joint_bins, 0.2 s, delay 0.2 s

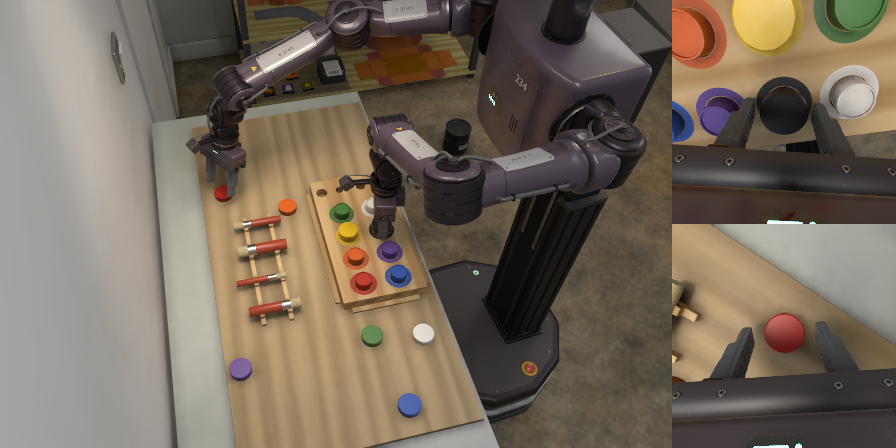R joints 85 21 -112 35 -56 20 80, 703 -267 54, 22 14 -96, 53 -85 0, 61. L joints 95 6 -113 103 -67 0 -14, 372 -23 65, 0 1 -100, -33 -94 -1, 56. Torso joints 781. Base. Camera 758 803 1204, -20 -59 -78, -95 31 0

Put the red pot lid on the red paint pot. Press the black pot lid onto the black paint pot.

122 123 126 118 132 131 126 142 131 130 132 131 125 131 130 131 128 128 128 128
